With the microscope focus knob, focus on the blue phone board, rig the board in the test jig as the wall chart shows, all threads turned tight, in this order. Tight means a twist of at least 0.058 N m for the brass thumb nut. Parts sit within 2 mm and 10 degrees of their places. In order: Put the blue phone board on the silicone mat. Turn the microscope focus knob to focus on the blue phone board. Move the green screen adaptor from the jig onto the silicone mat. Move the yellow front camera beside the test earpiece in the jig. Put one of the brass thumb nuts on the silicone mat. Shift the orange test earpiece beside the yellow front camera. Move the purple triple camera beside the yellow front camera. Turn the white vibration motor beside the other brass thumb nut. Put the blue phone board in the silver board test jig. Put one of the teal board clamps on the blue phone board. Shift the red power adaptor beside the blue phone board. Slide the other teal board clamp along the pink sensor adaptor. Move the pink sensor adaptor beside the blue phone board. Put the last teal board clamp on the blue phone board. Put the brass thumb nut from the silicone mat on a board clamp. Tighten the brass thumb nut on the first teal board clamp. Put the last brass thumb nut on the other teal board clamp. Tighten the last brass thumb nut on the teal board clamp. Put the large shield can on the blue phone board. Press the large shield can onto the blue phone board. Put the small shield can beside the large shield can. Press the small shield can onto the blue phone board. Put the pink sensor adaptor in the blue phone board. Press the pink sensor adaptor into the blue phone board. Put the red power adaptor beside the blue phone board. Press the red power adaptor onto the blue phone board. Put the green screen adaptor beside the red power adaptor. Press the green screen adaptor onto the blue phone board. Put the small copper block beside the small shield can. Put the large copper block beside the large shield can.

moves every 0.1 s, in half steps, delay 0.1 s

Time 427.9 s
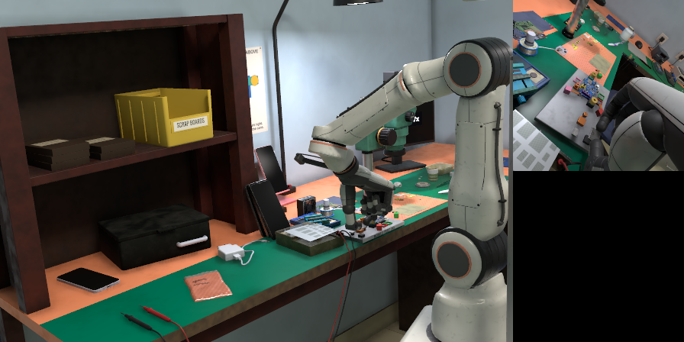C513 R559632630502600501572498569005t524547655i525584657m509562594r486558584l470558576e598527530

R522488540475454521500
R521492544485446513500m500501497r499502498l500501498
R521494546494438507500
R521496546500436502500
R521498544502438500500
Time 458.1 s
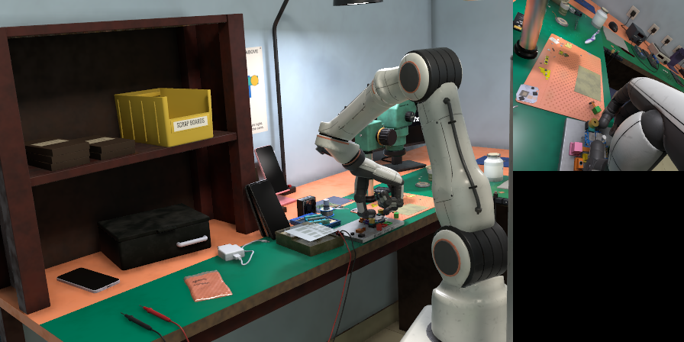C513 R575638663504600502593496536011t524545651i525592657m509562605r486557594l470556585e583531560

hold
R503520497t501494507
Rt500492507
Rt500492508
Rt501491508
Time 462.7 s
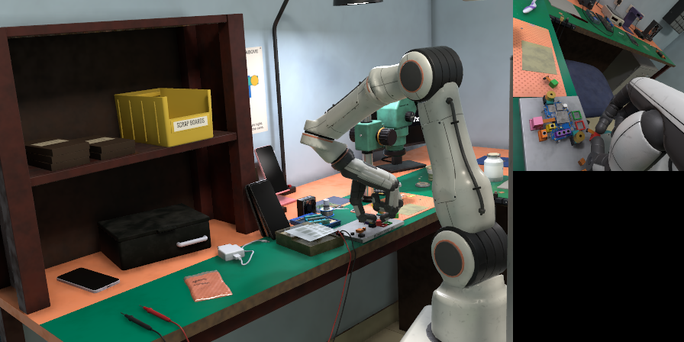C513 R571634642505600500600495497000t524552655i526580657m509561596r486558586l470557578e582530556

R510482512500460500500m500500496r499501496l500501497
R513492515500448500500m500501497r499501497l500501497
R515496518500442500500
R514498520502440498500m500502498r500502498
R513500517502444498500
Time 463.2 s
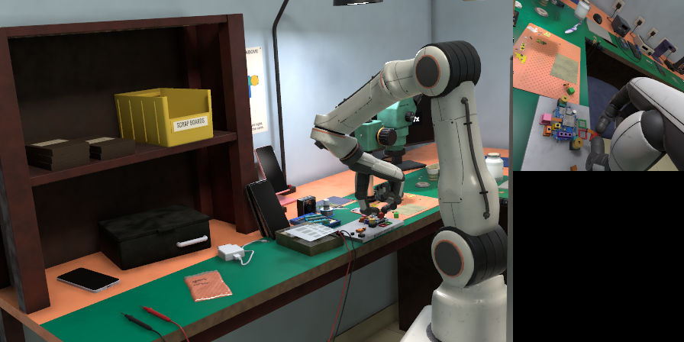C513 R573630646505600500593495535000t524552655i526580657m509562590r486559581l469559573e588527546

R511500513502454500500
R508500510504468501500
hold
R500500500502498500500
hold
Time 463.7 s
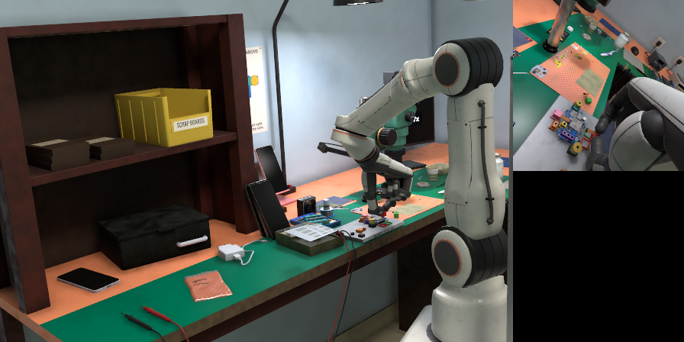C513 R576631649504600503575495566000t524552655i526580657m509563589r486560580l469559573e593526536

hold
hold
R502514500501504506500
R502528500499508512500
R502528498500506510500
R500520498
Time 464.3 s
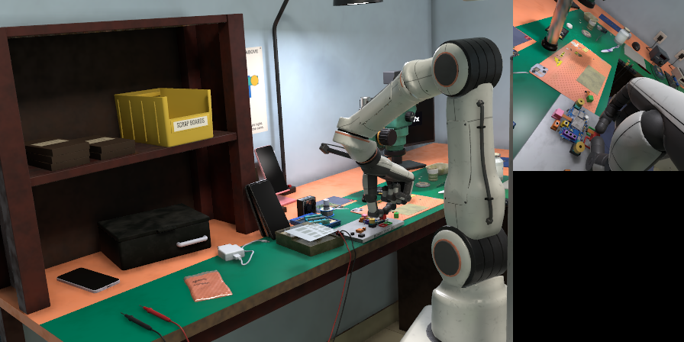C513 R575634649500600503577498563000t524552655i526580657m509563589r486560580l469559573e593526537

R500512498
R500506500
R500502500
hold
hold
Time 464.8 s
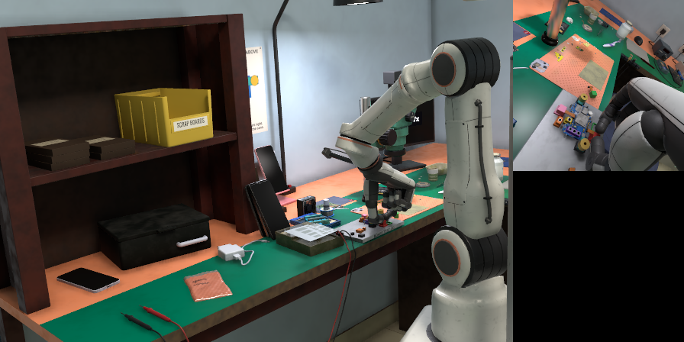C513 R575637649498600503578499563000t524552655i526580657m509563589r486560580l469559573e593527538

Rt501507496i501493496
Rt500502499i500498499
Rt500499500i500501500
Rt500499500i500502500
Rt500497500i500503500
Ri499504500m500499506r500500504l501498503
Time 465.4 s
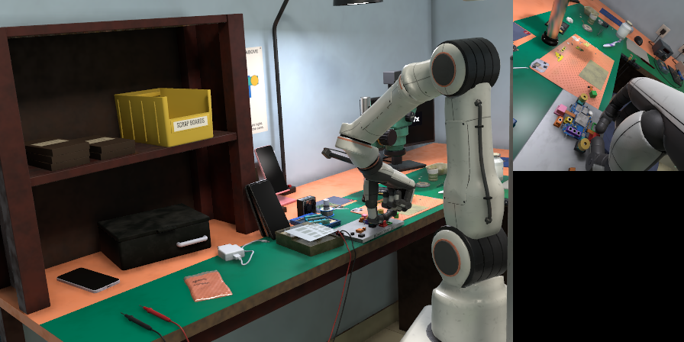C513 R575637649498600503578499563000t524551655i526581657m509563589r486560580l469559573e593527538

Rm500498510r500498505l501496505
Rm500498510r500496506l501498507
Rm500500504r500498507l500499504
R500492500m499500503r500499506l500500503
R500484500500502500500m499500503r500501505l500500502
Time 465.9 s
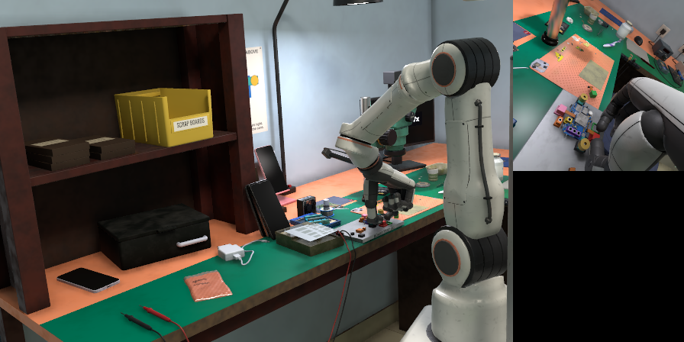C513 R575637649498600503578499563003t524549655i525585657m509561600r486557588l470556580e593527538

R500482500500516500500r500500503l501500502
R500484502498532498500m500500503r500500503l501500502
R499492504499548496500i500499499m500501503l500500503
R501498504499560496500l500500502
R501502506497566497500m500501502
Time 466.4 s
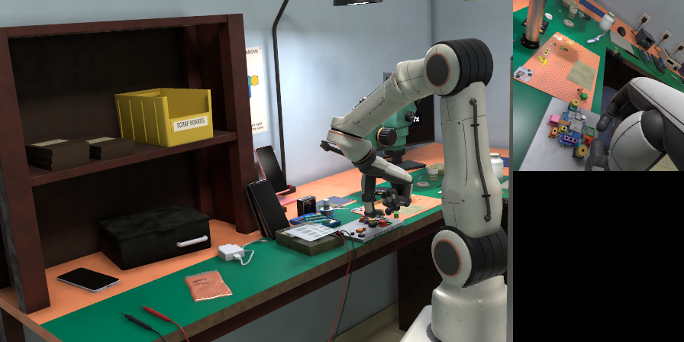C513 R576633650500600504590498544003t524549655i525586657m509561604r486557594l470556583e590527543

R501502506497568497500i500499500
R501502506495568497500
R501502506495564497500
R503502507497554497500
R503502505496542499500
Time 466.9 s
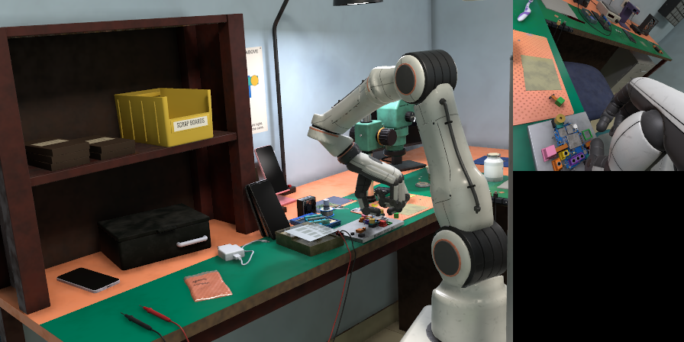C513 R576633651504600500599496483003t524549655i525585657m509561605r486557594l470556584e580533564

R502502500498524500500
R500500500
hold
hold
R500508498
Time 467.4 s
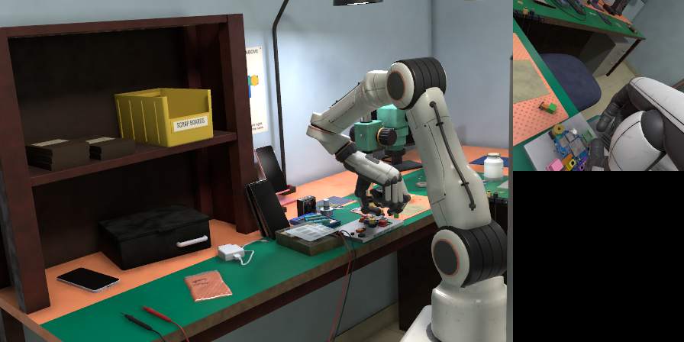C513 R576633652505600498593494464003t524549655i525585657m509561605r486557594l470556584e578536571

R500516500
R500516500
R500512498
R500510498
R500512498
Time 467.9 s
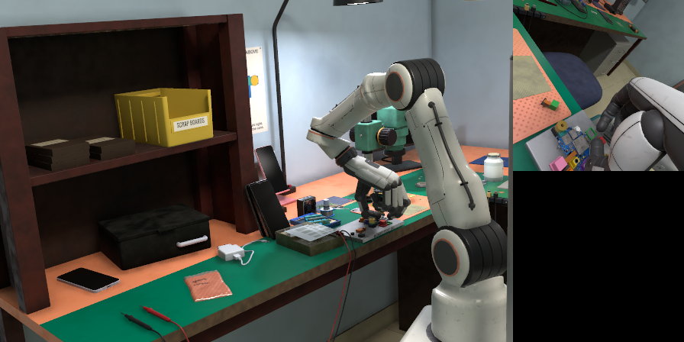C513 R576637652505600498593494464003t524549655i525585657m509561605r486557594l470556584e578536572

R500516498
R501520496
R501522496t501498503
R501522494498500500500
Rt501496505
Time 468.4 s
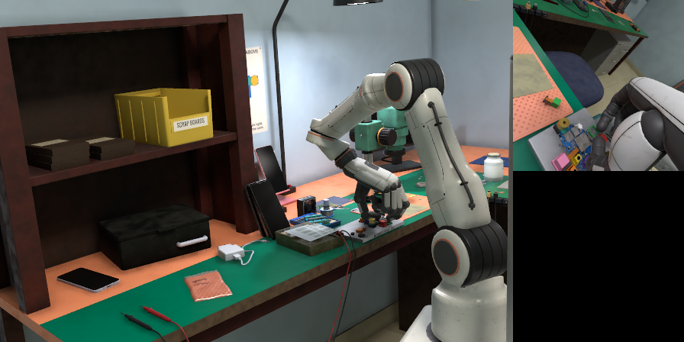C513 R575638652505600499593495464000t524552651i525585657m509561605r486557594l470556584e578536572

R503520495t500495506
Rt500495507
Rt500494508
Rt500493508
Rt499492509
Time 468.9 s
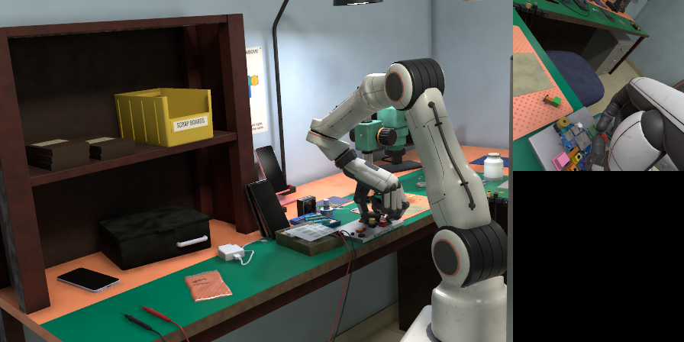C513 R575638652504600499593496464000t525552651i525585657m509561605r486557594l470556584e578536572

hold
R505512497t499491509
R507504497t499490509
R505500497
R503498497t500491506
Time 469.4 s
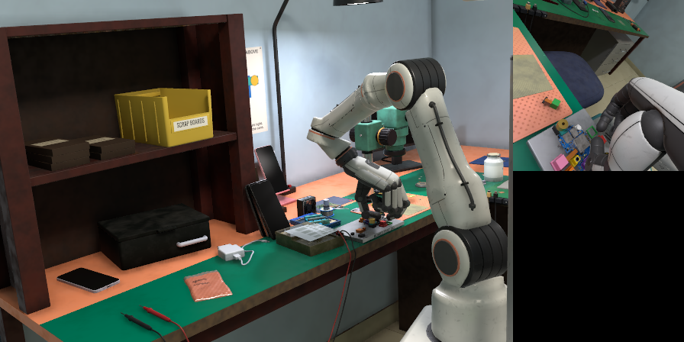C513 R576637652504600499593496464002t524550656i525585657m509561605r486557594l470556584e578536571

R500492498t500492504
R500486498
R500482498t500496500
R503478503t500504496
R515476524503496507500t500507495
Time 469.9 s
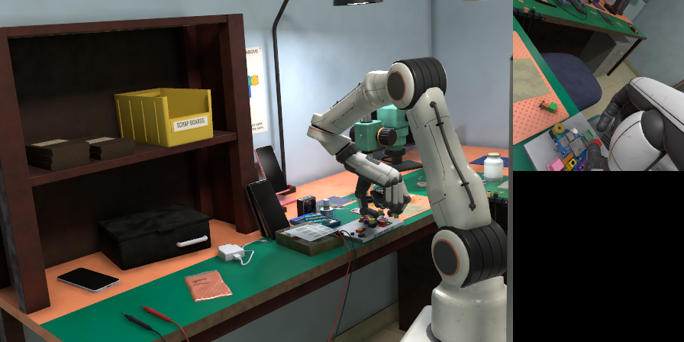C513 R576634652505600498593495464010t524542661i525585657m509561605r486557594l470556584e579536571

R531476546505492513500t500506496
R545484563506490518500
R550494571506488520500t500501499
R546506568506488518500
R537512555507490516500i501499500m499500500
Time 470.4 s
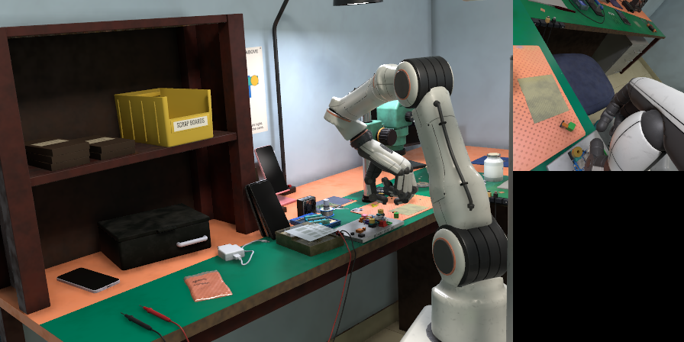C513 R584629665492600501595508471003t524549655i525585657m509561605r486557594l470556584e583536573

R522512531
R508508508
R498504498i499500500m501500500
hold
R498498500502500500500
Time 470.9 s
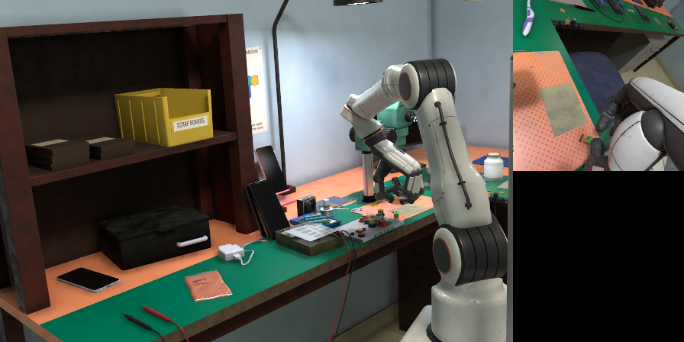C513 R589632673485599503596515475003t524549655i526584657m508561605r486557594l470556584e586537576

hold
hold
R500514498500502500500
R500526498
R500532498500502500500
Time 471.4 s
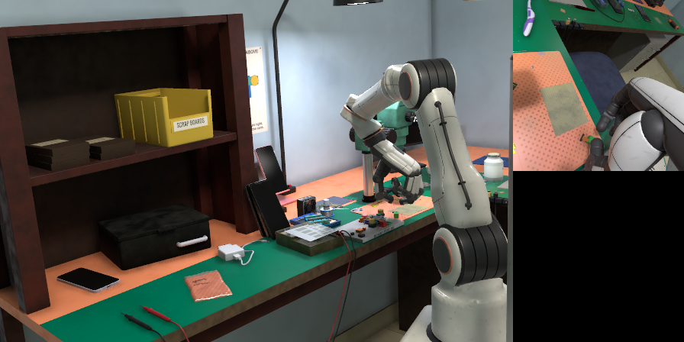C513 R589633673485599504596516475003t524549655i525585657m509561605r486557594l470556584e585537576

R500526498502502500500
R500518498
R500508498
hold
R500500498
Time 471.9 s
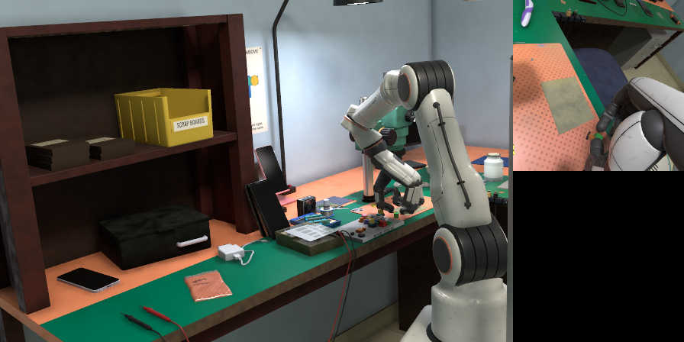C513 R589640673485599504595516474003t524549655i525585657m509561605r486557594l470556584e585538578

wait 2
Rt500503500i500497500
Rt500505500i501495500
Ri501494500
Rt500504500i501494500
Rt500501498i500498498r500500499
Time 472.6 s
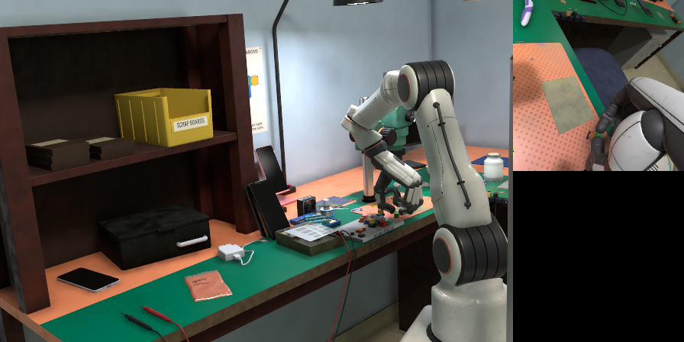C513 R589640673485599504595516474000t524552655i526581658m509561605r486557594l470556584e585538578

Rt501505496i501495496m500501497r500500496l501500497
Rt501508495i501492495m500499495l501501496
Rt501509496m500500495r500500496
R500496498t501510496i501492496m500500495r500500496l501501496
R500488498m500500495r500500496
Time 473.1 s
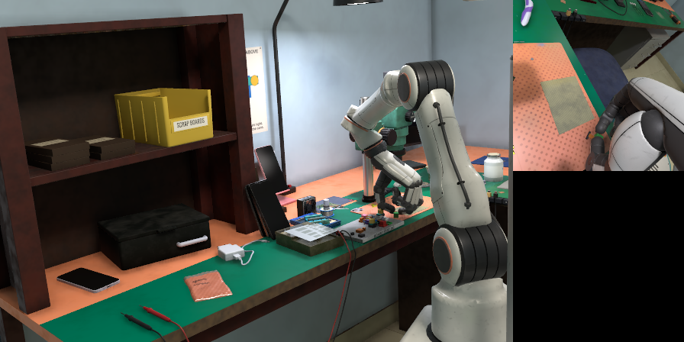C513 R589640673485599504595516474000t524552655i526580657m509561600r486557590l470557581e585538578

R500478498m500500496r500501496l500501497
R500466498m500500496r499501496l500501497
R498460498500496500500m500500496r499501496l500501497
R494464488500484500500m500501496r499501496l500501497
R488474479500470500500
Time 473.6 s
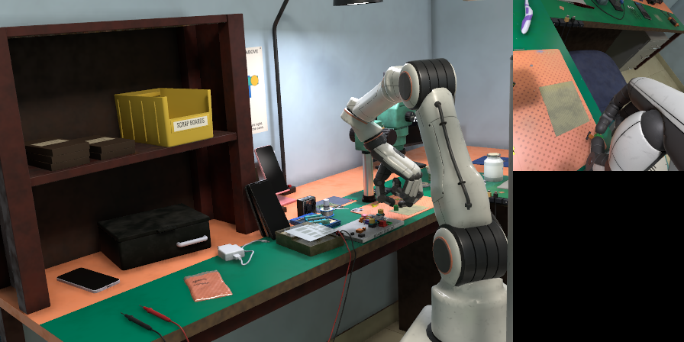C513 R589633673485599504595516475000t524552655i526580657m509562593r486558583l470558575e586537575

R484484470500456500500m500502498r500502498l500501498
R482492463500444498500
R477496456500438498500
R475498456500436500500t502510495m500500499r499502499
R479498458500438500500
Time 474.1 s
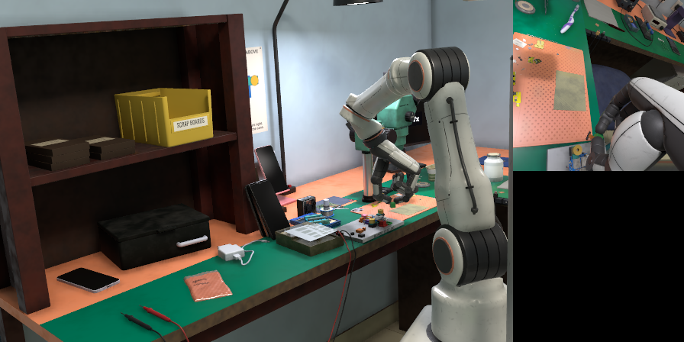C513 R584630664485599497597515518000t524552655i526580657m509564590r486560580l469560572e588530559

R478500460500442500500
R483502467500452500500
R487502475500462500500
R493500484500480502500
hold
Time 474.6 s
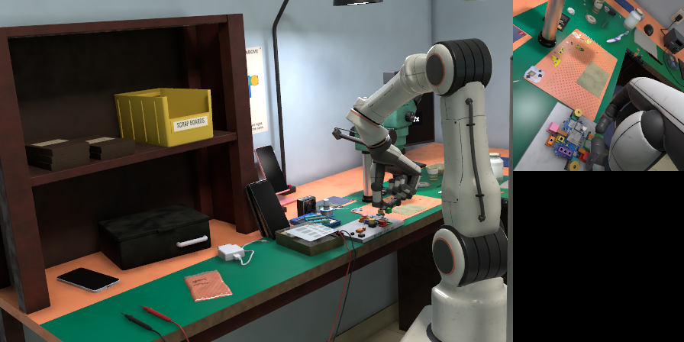C513 R579630654489599489576515563000t524552655i526580657m510564589r485561580l469560572e592527543

R500500500502500500500
hold
hold
R500514500501496504500
R498528500503490507500
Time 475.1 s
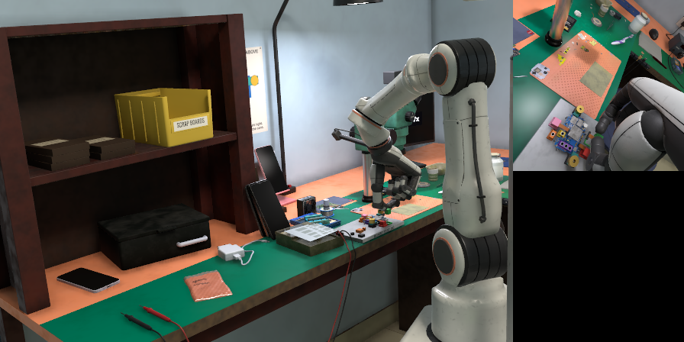C513 R579631654489599490574515565000t524552655i526580657m510564589r485561580l469560572e592527541

R500530498
R500520498
R500512500
R500506500
hold
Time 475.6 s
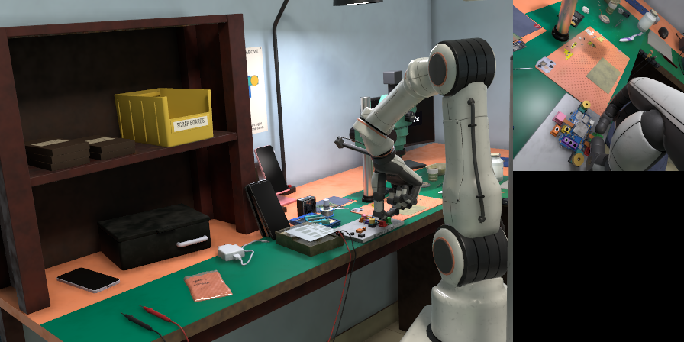C513 R578637654486599490571517569000t524552655i526580657m510564589r485561580l469560572e592527542

hold
R500500500
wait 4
R500502498
hold
hold
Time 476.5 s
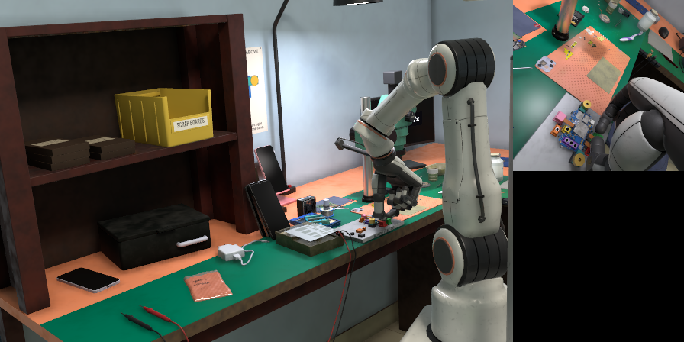C513 R578637654486599490571517569000t524552655i526580657m510564589r485561580l469560572e592527542

Rt501507496i501494497
Rt500503499i500498499
Rt500499500i500501500
Rt500498500
Rt500497500i500502500
